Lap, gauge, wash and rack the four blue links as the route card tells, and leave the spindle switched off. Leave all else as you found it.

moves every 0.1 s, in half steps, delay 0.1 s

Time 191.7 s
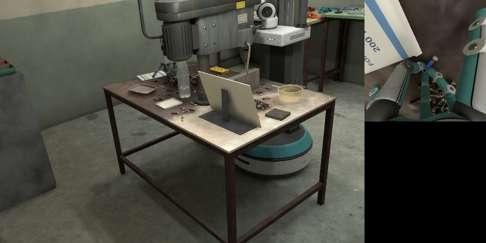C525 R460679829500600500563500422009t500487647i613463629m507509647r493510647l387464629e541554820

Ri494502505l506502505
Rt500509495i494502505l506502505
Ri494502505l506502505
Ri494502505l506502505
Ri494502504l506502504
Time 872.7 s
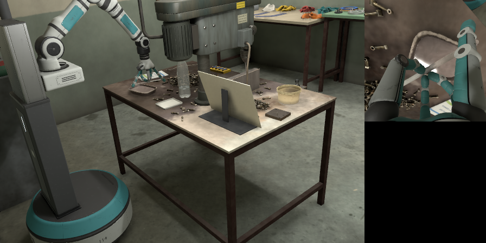C525 R430665757500600500471500596012t500487632i601467639m508511633r491511633l403468642e378525715

R494536500
R496530499
R499520498
R499514496
R499508496
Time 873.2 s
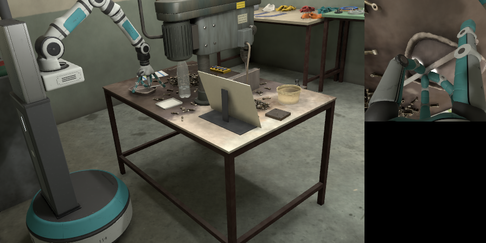C525 R429674758500600500470500596012t500487633i601467639m508511632r491511632l403468642e381530718

Rt500503499m500497499r500498499l496499497
R499500498t500501500i501500500m500499500r500499500l499500499
Rt500499500m500501500r500501500l499500500
Rm501501500r499501500
Rt500498500
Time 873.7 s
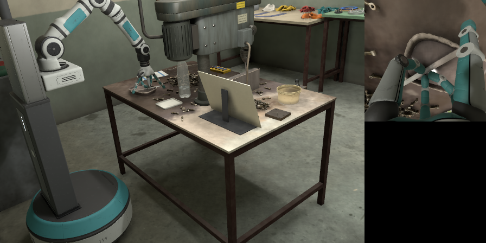C525 R429675757500600500471500596012t500487633i601467639m508511633r491511633l405469643e381531718

Rt500497500i502499498m502502500r498502500l495498497
Rt500494500i507498495m503504500r497504500l491497493
Ri509497493
Rt500497500i508497493l490496491
Ri505498495l490497491
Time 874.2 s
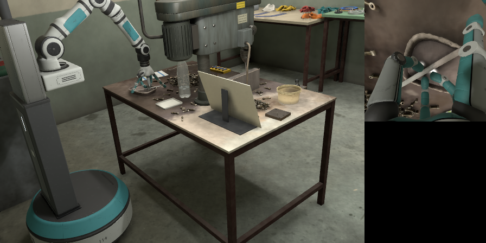C525 R429675757500600500470500596021t500481633i607465634m511515633r489515632l398467639e381531718

Rl492497493
Ri504499496
Ri503499498l494498495
Rl494498495
Ri503499497l494498494
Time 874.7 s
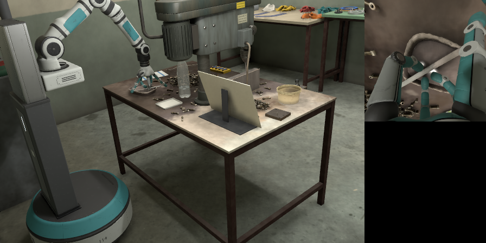C525 R429675757500600500470500596024t500480633i610464632m512516633r488516633l391465633e381531718

R499496498l497499497
R499488498
R499478498
R497462497
R494448494t500498500m501502500r499502500
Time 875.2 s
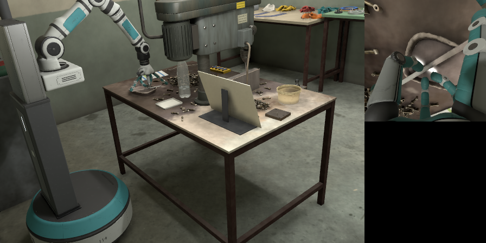C525 R429672757500600500471500596024t500480633i612463630m512516633r488516633l387463629e380529718

R485434486t500495500m503505500r497504500
R474426479501500502500t500492500m504507500r496506500
R466422474t500494500
R462426469t500500499m500501500r500501500
R456430464t500499500m501501500r499502500
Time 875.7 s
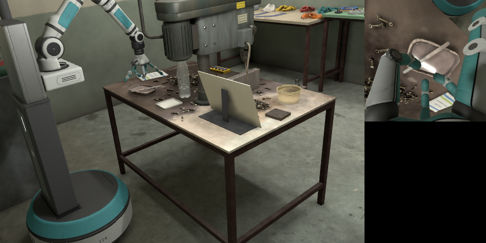C525 R423653753500600501471499596038t500473633i612463629m516522633r484521633l387463629e371516710

R451434462t500495500m503504500r497504500
R449436460t500491504m506507504r495507504
R451438462t500490507m506508507r494508507
R460450469
R474466479t500495504
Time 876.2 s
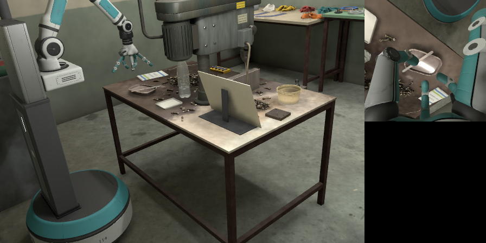C525 R409636743500600501471499596055t500464638i612463629m521529638r479528638l387463629e355502698

R488484489t500497503m501501501
R496494495t500500501
Rt500501499
hold
hold
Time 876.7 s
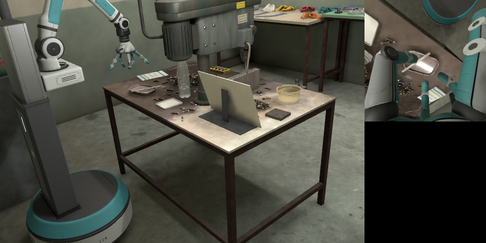C525 R407632741500600500471500596059t500462640i612463629m522530639r478530639l387463629e351499694

hold
hold
hold
hold
hold
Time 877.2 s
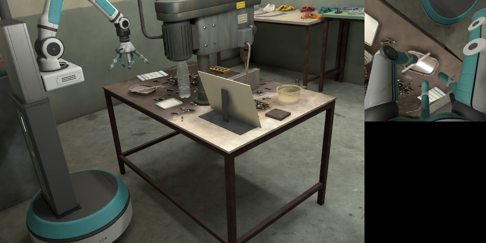C525 R407632741500600500471500596059t500462639i612463629m522530639r478530639l387463629e351499694

hold
hold
hold
hold
hold
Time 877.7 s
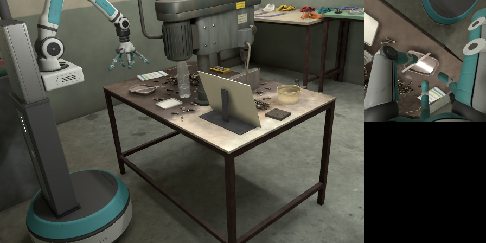C525 R407632741500600500471500596059t500462639i612463629m522530639r478530639l387463629e351499694

hold
hold
hold
hold
hold
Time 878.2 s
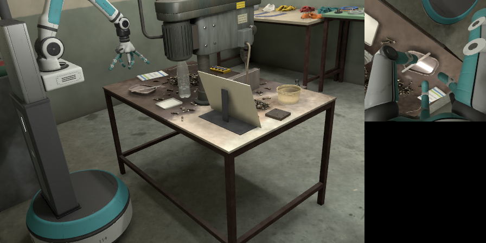C525 R407632741500600500471500596059t500462639i612463629m522530639r478530639l387463629e351499694

done
